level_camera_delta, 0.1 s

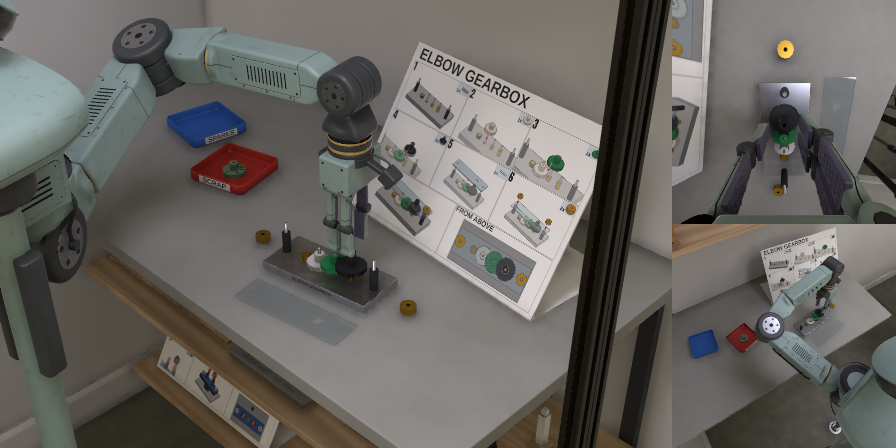R 8 882 1299, 0 100 0, -61 0 -79, 37. Base. Camera 981, -1 55 83, 100 2 0

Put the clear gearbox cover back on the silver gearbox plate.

R482491488500500500506 B500500500
